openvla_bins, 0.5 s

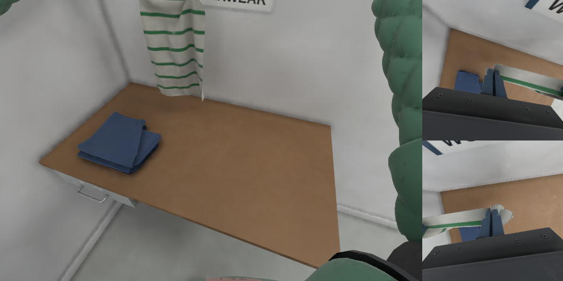R -63 -491 642, 6 40 91, 97 20 -15, 3. L -241 -525 675, 9 41 91, 96 19 -19, 3. Base. Head -10 48. Camera 1511, 0 -66 -75

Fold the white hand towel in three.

128 128 128 128 128 128 0 128 128 128 128 128 128 3 128 128 128 128 128
